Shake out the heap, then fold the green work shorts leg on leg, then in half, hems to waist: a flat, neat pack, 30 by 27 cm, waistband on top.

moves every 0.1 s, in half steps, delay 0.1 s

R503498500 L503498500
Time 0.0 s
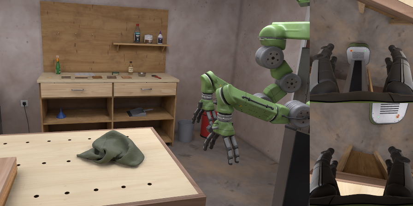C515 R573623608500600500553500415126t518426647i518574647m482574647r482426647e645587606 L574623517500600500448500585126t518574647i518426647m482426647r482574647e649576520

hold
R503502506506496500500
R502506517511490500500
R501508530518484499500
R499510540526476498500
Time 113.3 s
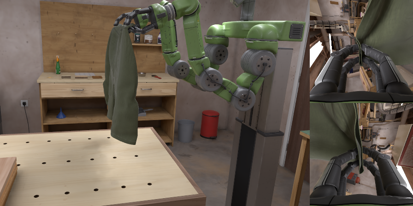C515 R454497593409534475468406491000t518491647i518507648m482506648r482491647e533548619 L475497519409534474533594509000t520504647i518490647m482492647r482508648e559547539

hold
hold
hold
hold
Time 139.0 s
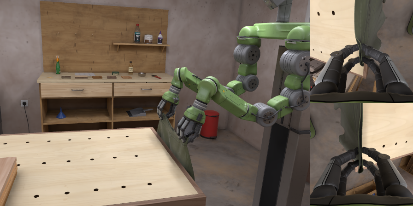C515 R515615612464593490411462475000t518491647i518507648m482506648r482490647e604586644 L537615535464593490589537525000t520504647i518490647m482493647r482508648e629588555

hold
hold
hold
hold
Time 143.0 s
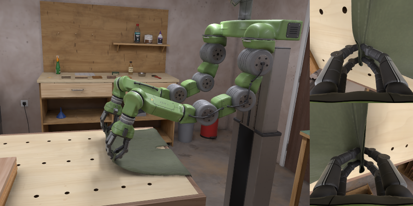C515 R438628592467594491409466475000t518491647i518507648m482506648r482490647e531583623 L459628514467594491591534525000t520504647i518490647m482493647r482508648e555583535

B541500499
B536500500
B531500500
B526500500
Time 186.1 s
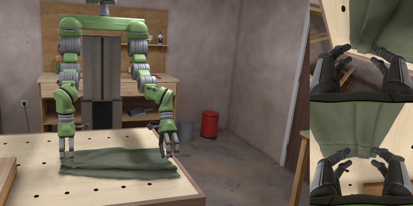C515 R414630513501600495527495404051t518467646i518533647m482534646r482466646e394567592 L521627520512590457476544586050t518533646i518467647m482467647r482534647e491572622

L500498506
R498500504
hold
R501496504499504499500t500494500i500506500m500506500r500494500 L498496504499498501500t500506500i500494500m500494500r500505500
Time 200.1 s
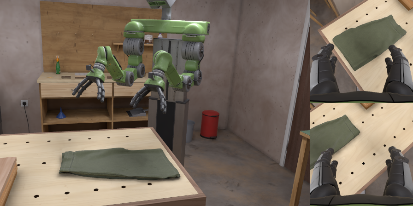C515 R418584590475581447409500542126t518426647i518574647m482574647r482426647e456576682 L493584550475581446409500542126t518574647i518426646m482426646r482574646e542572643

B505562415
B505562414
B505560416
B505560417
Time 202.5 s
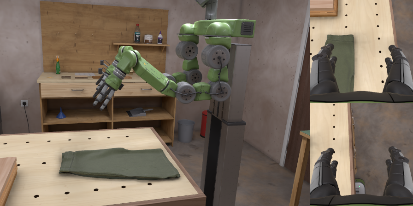C515 R423585646443581487478501598126t518426647i518574647m482574647r482426647e522576671 L437584562442581487478501598126t518574647i518426646m482426646r482574646e540572579

B503545501
B504553501
B504557501
B504560501
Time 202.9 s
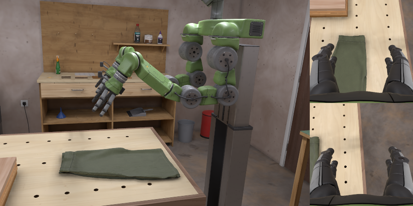C515 R427584623442581487478500597126t518426647i518574647m482574647r482426647e525576653 L441584539442581487478500598126t518574647i518426646m482426646r482574646e543572560

B504561501
B505559501
B504555501
B504550501
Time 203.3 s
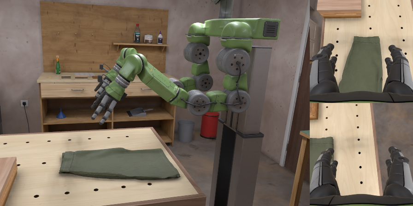C515 R431584598442581487478500597126t518426647i518574647m482574647r482426647e529576627 L446584514442581487478500598126t518574647i518426646m482426646r482574646e547572534

B503543501
B503534501
B502524500
B501513500
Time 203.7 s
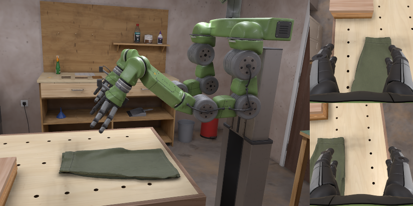C515 R434584579442581487477499597126t518426647i518574647m482574647r482426647e532576608 L449584495442581487478499597126t518574647i518426646m482426646r482574646e551572516

B503504500
B512500500
B524499500
B533500500
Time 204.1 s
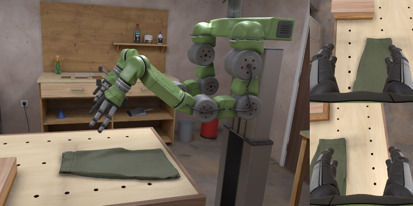C515 R433583578442580487477500597126t518426647i518574647m482574647r482426647e531576604 L447583494442580487478500597126t518574647i518426646m482426646r482574646e549572512

L489508491 B536500500
B531501500
B520501501
hold
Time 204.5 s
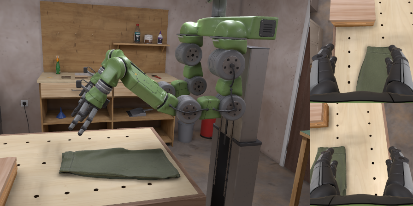C515 R416586573443581487477500597126t518426647i518574647m482574647r482426647e517576601 L430586489443581487478500597126t518574647i518426646m482426646r482574646e536572508

hold
hold
hold
hold
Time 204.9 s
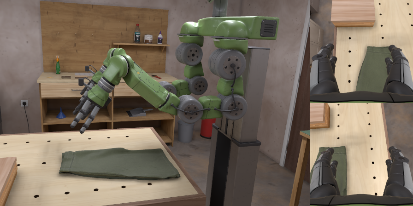C515 R420583574442580486477500597126t518426647i518574647m482574647r482426647e516576600 L434583490442580487477500597126t518574647i518426646m482426646r482574646e535572508

hold
hold
hold
hold
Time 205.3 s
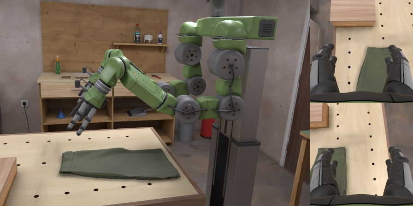C515 R416585573443581487477500597126t518426647i518574647m482574647r482426647e515576600 L431585489443581487477500597126t518574647i518426646m482426646r482574646e534572508

hold
R504498502506492500500t500505500i500495500m500495500r500504500 L506498500496508498500t500495500i500505500m500505500r500495500
R499502499510484499500t500511500i500490500m500490500r500510500 L499502499490516496500t500490500i500511500m500511500r500489500
R496504496516476499500t500512500i500489500m500489500r500511500 L496504496486524491500t500488500i500512500m500512500r500488500
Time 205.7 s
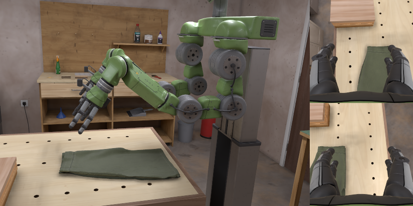C515 R418584574443581487473497596126t518429647i518571647m482571647r482429647e515576600 L433584490442581487481502598126t518571647i518429647m482429647r482570647e534572508

R499504496518470499500t500510499i500490499m500489499r500510499 L499504496482528490500t500490500i500511500m500512500r500489500
R502502496520464500500t500507499i500490499m500489499r500510499 L503502497482532490500t500493500i500512500m500512500r500488500
R503502497523462501500t500505500i500490500m500489500r500511500 L504502499479536490500t500495500i500512500m500512500r500488500
R504502496523462501500t500505500i500489500m500488500r500512500 L506502497479536490500t500495500i500512500m500512500r500488500
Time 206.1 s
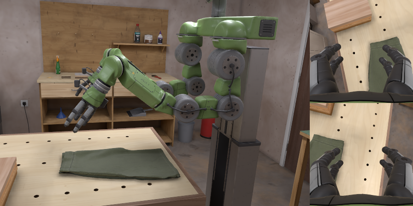C515 R417585573447584485449482584097t518443646i518555647m482554646r482445646e513575600 L432585489447584489508518598095t518557647i518447647m482447647r482553647e532571507

R503502494523462501500t500506500i500488500m500487500r500512500 L504502499478536488500t500494500i500512500m500512500r500488500
R502502496523462501500t500508500i500489500m500488500r500512500 L503504497478536488500t500492500i500512500m500512500r500488500
R500504494524462499500t500508500i500489500m500488500r500512500 L500504497479536490500t500491500i500512500m500512500r500488500
R500504494524462499500t500509500i500488500m500488500r500512500 L501504499480536488500t500491500i500512500m500512500r500488500
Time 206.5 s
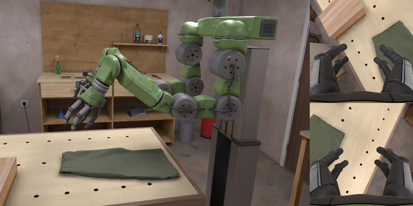C515 R417586572450586485430471565077t518450646i518543647m482541647r482457647e511575599 L432586488450586489532530590075t518550647i518459647m482459647r482541647e530570506

R500502494521462499500t500509500i500488500m500489500r500512500 L501502499479536487500t500491500i500510500m500506500r500494500
R502502496521462499500t500509500i500495500m500495500r500505500 L504502499478536488500t500491500i500505500m500505500r500495500
R502502496523462501500t500510500i500495500m500496500r500505500 L504502499479538490500t500489500i500503500m500504500r500496500
R503504494521462499500t500504501i500498500m500499500r500501500 L503504500482538490500t500499500i500502500m500502500r500498500
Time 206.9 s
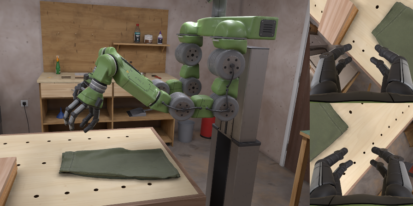C515 R417587570455588487415462536055t518461646i518532647m482531647r482469647e508573598 L432587488455589488558539572053t518538647i518469647m482468647r482532647e527569506

R502504496520462498500t500508498i500484496m500484496r500516496 L501504499485538490500t500491498i500516496m500516496r500484496
R500504494518460499500t500502500i500498500m500499500r500501500 L503504497486540491500t500497500i500501500m500501500r500499500
R500502494517458500500t500505500e482504495 L503504497486540491500t500495500e496498496
R502504496518460499500 L503504497485540490500t500498501
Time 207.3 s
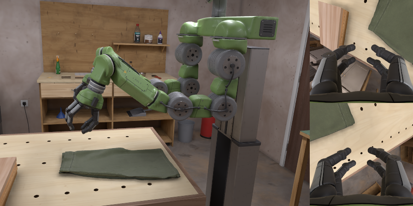C515 R417588569459590487409460504041t518468646i518525646m482524646r482476646e505572597 L432589487459591490579541546039t518531646i518476646m482476646r482524646e525569505

R502504496518460499500 L501504499486540488500t500498500
R500504494517460498500i500501500 L501504499486540488500m500499500
R502504493517460498500 L503504497485540490500
R502504493518460499500 L503504500486540491500
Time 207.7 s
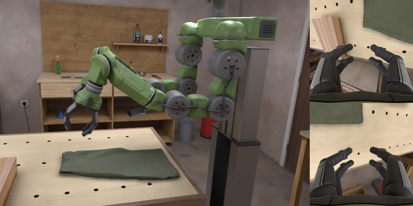C515 R417590568464593488412462471042t518471647i518529647m482529647r482471647e502572595 L432590487464593492591537516042t518529647i518471647m482471647r482529647e523568504

R502506493518460499500 L503504500486538491500
R500504492517460500500 L503506500485540490500
R502506493517458498500 L503504500485540490500
R500504494516458499500 L503506500488540490500
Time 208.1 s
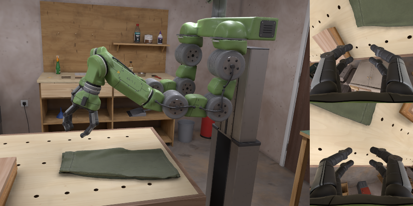C515 R416591566468594490426469441042t518471647i518529647m482529647r482471647e500572594 L433591487468594492594530484042t518529647i518471647m482471647r482529647e521567504

R500506494516460499500 L500504500489540491500
R500504494513458499500 L500504500490542493500
R502506493511458497500 L500506500490542493500
R502506493511458497500 L500506500490542493500
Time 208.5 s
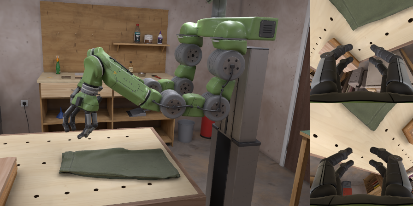C515 R416593565472596491448477418042t518471647i518529647m482529647r482471647e497571592 L432593487472596493586522454042t518529647i518471647m482471647r482529647e518567504

R502506493511458497500 L501506501492542491500
R500504494513458499500 L501504501493542493500
R502506493513458499500 L501506501492542491500
R502506493511458497500 L500506503490542493500
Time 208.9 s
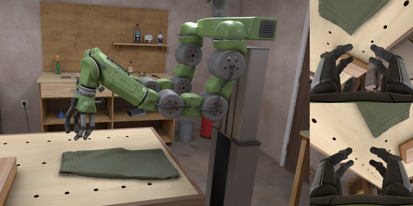C515 R416594563477597492476486404042t518471647i518529647m482529647r482471647e495570591 L432594487476597496568513428042t518529647i518471647m482471647r482529647e516566503

R502506493511456497500 L498508504490542493500
R500506492511456497500 L500506503490540493500
R500508492511458497500 L500508503492542491500
R500508492511458497500 L500508503493542493500
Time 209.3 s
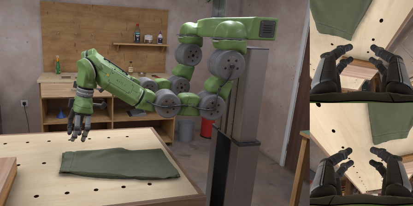C515 R416596561481598493509495401042t518471647i518529647m482529647r482471647e493570590 L432596487481598495542504409042t518529647i518471647m482471647r482529647e514566503

R500510492510458499500 L500510503493542493500
R502510490509456497500 L498510504493542496500
R500510489507456499500 L497510506496542496500
R500512489506456497500 L498512507496542496500
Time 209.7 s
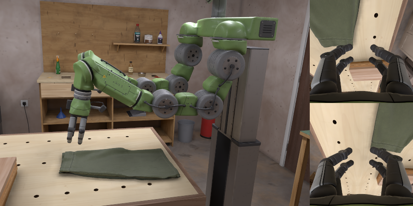C515 R415599559485599495540502409042t518471647i518529647m482529647r482471647e490570588 L431599488484599496512498401042t518529647i518471647m482471647r482529647e511566503

R500512489506458497500 L497512508494542494500
R499514487506458497500 L496514510494544494500
R499514487507456499500 L493514510497544494500
R499516487507456499500 L494516511497542494500
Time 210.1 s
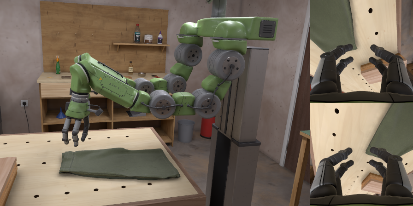C515 R415602556489599495568504426042t518471647i518529647m482529647r482471647e488571586 L429602490488599497479495402042t518529647i518471647m482471647r482529647e509567503

R499518484506456497500 L494516511496542496500
R499520482506456497500 L495520513496544496500
R499522482506456497500 L494522514496544496500
R499522482506458497500 L493522515496542496500
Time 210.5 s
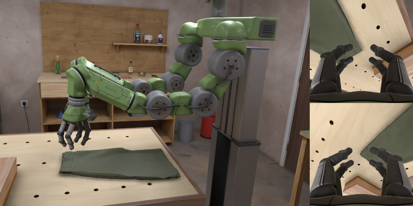C515 R414606553492600497588506453042t518471647i518529647m482529647r482471647e486571584 L428607492491600498448494415042t518529647i518471647m482471647r482529647e506568504

R499526479506458497500 L491526517497542494500
R501532475503456497500 L490532518499542496500
R499536473503456497500 L488536522499544496500
R499542467503456497500 L487542527499544496500
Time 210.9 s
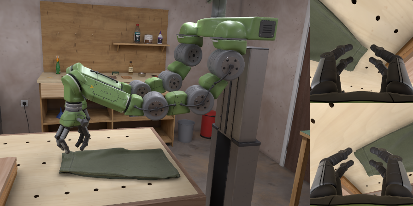C515 R413613548495600498599504484042t518471647i518529647m482529647r482471647e484572581 L425613496495600499424496436042t518529647i518471647m482471647r482529647e503569505

R499546465502456496500 L485546528500542497500
R499544467502460496500 L485544528500538497500
R501538472501466499500 L487538524500534497500
R503532477500472500500 L490530521500526497500
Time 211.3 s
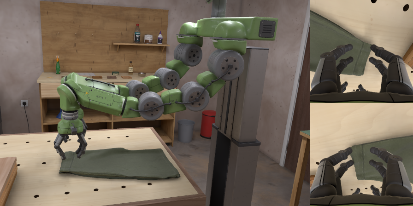C515 R412624540499600500598501518042t518471647i518529647m482529647r482471647e481571575 L421624502499600500407499464042t518529647i518471647m482471647r482529647e499570508

R503522483500480500500 L494522517499520499500
R503510492500490500500 L498510510
hold
L503498500501500501500
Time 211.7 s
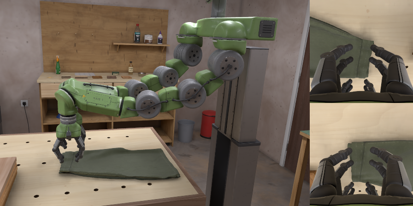C515 R412627537500600500596500527042t518471647i518529647m482529647r482471647e481571574 L419628504500600499404500473042t518529647i518471647m482471647r482529647e497569509

hold
Le499506499
hold
hold
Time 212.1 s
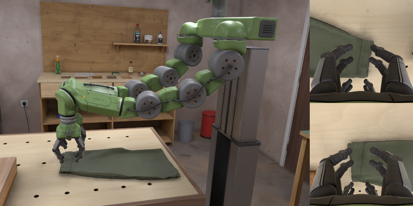C515 R412627537500600500596500527042t518471647i518529647m482529647r482471647e481571574 L419628504499600500404499473042t518529647i518471647m482471647r482529647e497570509

R503504500e497482500 L504502502e497484500
R503508500e497482500 L504508502
R504514502e496490498 L503514503
R504520502e497500500 L504522502
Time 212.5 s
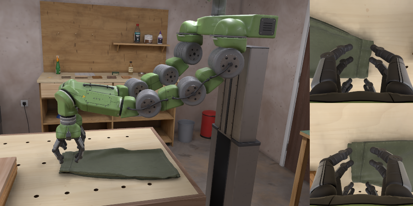C515 R412629537500600500596500527042t518471647i518529647m482529647r482471647e481569574 L419629504500600500404500473042t518529647i518471647m482471647r482529647e497568509

R501520501e497498500 L501520501
R501520501e497498500 L501520501
R504520502e496498498 L501520501
R504520502e496498498 L503520503e494496500
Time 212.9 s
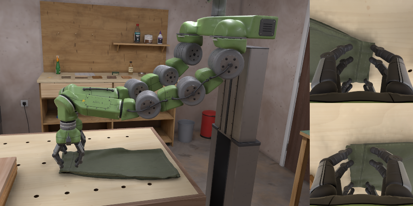C515 R412634537500600500596500527042t518471647i518529647m482529647r482471647e481570574 L419634504500600500404500473042t518529647i518471647m482471647r482529647e497570509

R504520502 L503520503e493486501
R501518501 L501518501e493484501
R503514500e493490498 L501514501e492492500
R504510502e496498498 L503510503e494496500
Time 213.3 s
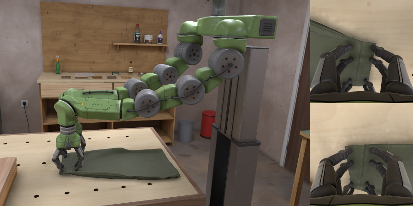C515 R412639537500600500596500527042t518471647i518529647m482529647r482471647e480569574 L418639504500600500404500473041t518529647i518471647m482471647r482529647e496568509

R504504502
hold
hold
R504504502t500502500i500497500m500497500r500502500 L503502500t500497500i500503500m500503500r500497500
R504506502t500505500i500495500m500495500r500505500 L503504500t500495500i500505500m500505500r500495500
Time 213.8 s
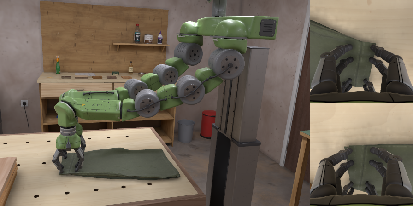C515 R412639537499600500596501527042t518471646i518529647m482529647r482472646e480570574 L418639505499600500404499473042t518529647i518471647m482471647r482529647e496568509

Lt500495500i500505500r500495500
Rt500505500i500495500m500495500r500504500 Lt500495500i500505500m500505500r500495500
Rt500504500i500494500m500495500r500505500 Lt500495500i500506500m500505500r500495500
Rt500505500m500495500 Lt500495500i500506500m500505500r500495500
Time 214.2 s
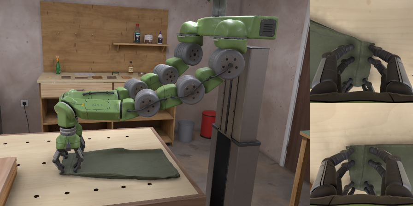C515 R412639537499600500596501527034t518476646i518526647m482525647r482475646e480569574 L418639505499600500404499473033t518524647i518475647m482475647r482525647e496568509

Rt500505500i500494500m500495500r500504500 Lt500495500i500506500m500505500r500495500
Rt500505500i500494500m500495500r500505500 Lt500495500i500507499m500506500r500495500
Rt500505500i500493499m500494500 Lt500494500i500507499m500506500r500495500
Rt500505500i500493499m500494500r500505500 Lt500494500i500507499m500506500r500495500
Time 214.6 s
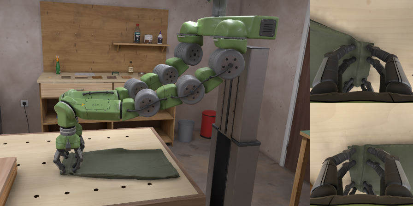C515 R412639537499600500596501527026t518481647i518522647m482520647r482478646e480569574 L418639505499600500404499473024t518518647i518479648m482480647r482521647e495568509

Rt500506500i500493499m500494500r500505500 L506504500t500494500i500507499m500506500r500494500
Rt500506500i500494500m500494500r500505500 Lt500494499i500507499m500506499
Rt500506500i500494500m500494500r500505500 Lt500493499i500508499m500507499r500494499
Rt500507500i500494500m500493500r500506500 Lt500493499i500508499m500507499r500493499
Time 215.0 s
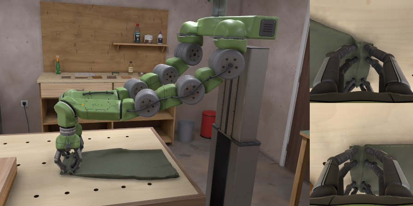C515 R411639537499600500596501527016t518485647i518517647m482514647r482482647e480569574 L418639505499600500404499473015t518513647i518481648m482485647r482519647e496568509

Rt500507499i500493499m500493499r500506500 Li500508499
Rt500502499i500497499m500492499r500506500 Lt500494499i500503498m500507499r500498499
Rm500492498r500507499 Lm500507499
Rm500492499r500507499 Lt500495500m500507499
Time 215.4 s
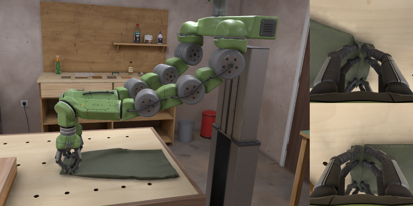C515 R412639537499600500596501527012t518488648i518516648m482509648r482485648e480569574 L418639505499600500404499473007t518507647i518484648m482489648r482517647e496568509

Rt500503498i500496498m500496498r500504498 Lt500495500i500502499m500503499
Rt500516493i500477490m500478488r500521490 Lt500498499m500505498
Rt500528484i500461476m500463473r500536476 Lt500486492i500522491m500523488r500479491
Rt500534477i500453465m500454461r500545465 Lt500474483i500539478m500539474r500462479
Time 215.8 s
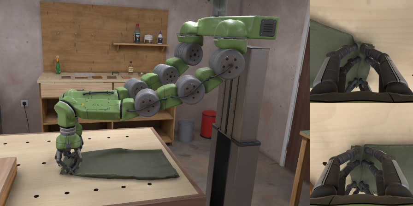C515 R412639537499600500596501527009t518490646i518514647m482506647r482489646e480569574 L418639505499600500404499473005t518504648i518483647m482490648r482518647e495568509

Rm500455462r500544466 Lt500468476i500547466m500544463r500455468
Lm500542465r500458470
Rt500531479
hold
R506502503 L506500500
R507496504500500500500 L506494500
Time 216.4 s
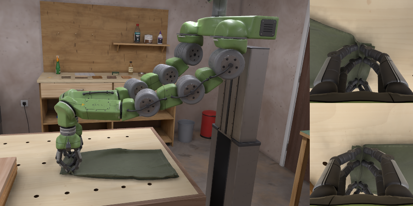C515 R412639537499600500596501527004t518492645i518512646m482505646r482490645e480569574 L418639505499600500404499473000t518502645i518486646m482496645r482512644e495568509

R507486504 L506484500499500501500
R510474504500500503500i500456467 L508472500498500504500
R510466504500500506500 L511464503498500504500
R511464503498500504500 L513462502498500504500
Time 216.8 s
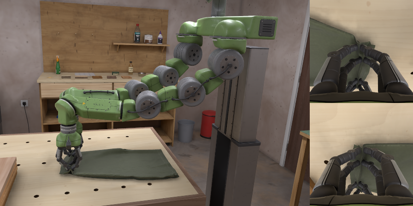C515 R412636537498600499596502527003t518492645i518511646m482505646r482490645e483573575 L419636505498600499404498473000t518502645i518486646m482497645r482512644e499571509

R511462503498500504500 L511464503498500504500
R511464506498500504500e503498500 L511466503498500504500e510514502
R513468505498500504500 L511466503498500504500
R513468505500500506500 L511466503498500504500
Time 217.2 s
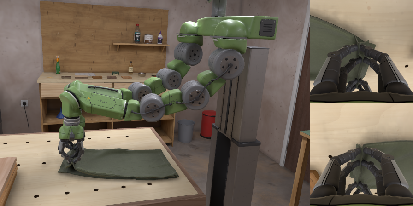C515 R414629537495600498596506527003t518492645i518511646m482505646r482490645e485574576 L420629505494600498404494473000t518502645i518486646m482497645r482512644e501574510

R513470505 L514472503498500504500
R510476504500500503500 L511478503
R507488502 L507488502
R504494502 L503494500
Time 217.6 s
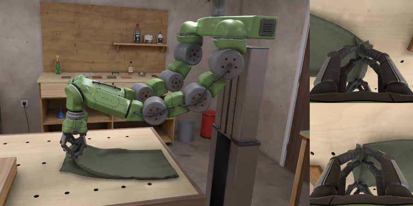C515 R416623538492600498596509527003t518492645i518511646m482505646r482490646e488575577 L422623506491600497404491473000t518502645i518486646m482497645r482512644e504576510

R501498501
Re496514498
hold
hold
